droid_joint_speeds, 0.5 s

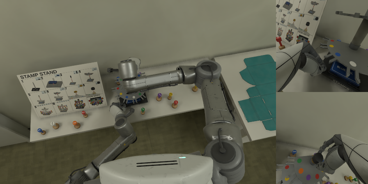R joints 66 35 -73 112 38 -104 111, 636 -77 236, 0 0 -100, 89 -46 0, 14, tips 15 29 134, 28 70 135, 7 48 68, -12 46 60. L joints 11 12 -57 96 -34 -70 128, 552 3 32, 46 -46 -76, -71 -71 0, 0, tips 18 -46 133, 18 -56 136, 7 -48 68, -11 -46 60. Torso joints 813. Base. Camera 81 28 1144, 43 -11 -90, -25 -97 0

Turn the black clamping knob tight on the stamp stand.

[0.00, 0.01, 0.00, 0.01, 0.00, 0.01, -0.01, 1.00, 0.004, 0.001, 0.000, -0.002, 0.006, 0.005, 0.000, 0.000, 0.000, 0.000, 0.000, 0.000, 0.00, 0.00, 0.00, 0.00, 0.00, 0.00, 0.00, 1.00, 0.004, 0.002, 0.000, 0.000, 0.000, 0.000, 0.000, 0.000, 0.000, 0.000, 0.000, 0.000, 0.000, 0.000, 0.000, 0.000]
